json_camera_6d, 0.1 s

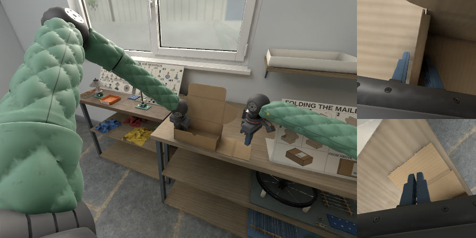R 338 114 767, 3 85 53, -77 36 -53, 4. L 13 57 948, 4 54 84, 88 38 -29, 27. Base. Camera 1327, 0 -85 -52
{"right": {"position": [0.338, 0.114, 0.767], "rotation": [0.640, 0.394, -0.660, -0.768, 0.358, -0.531], "gripper": 0.004}, "left": {"position": [0.013, 0.057, 0.948], "rotation": [0.477, -0.750, 0.458, 0.878, 0.381, -0.290], "gripper": 0.027}, "base": [0.000, 0.000, 0.000]}

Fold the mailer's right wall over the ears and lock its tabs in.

{"right": {"position": [0.349, 0.119, 0.767], "rotation": [0.893, 0.210, -0.398, -0.449, 0.482, -0.752], "gripper": 0.007}, "left": {"position": [0.012, 0.062, 0.953], "rotation": [0.473, -0.761, 0.444, 0.880, 0.380, -0.287], "gripper": 0.027}, "base": [0.000, 0.000, 0.000]}
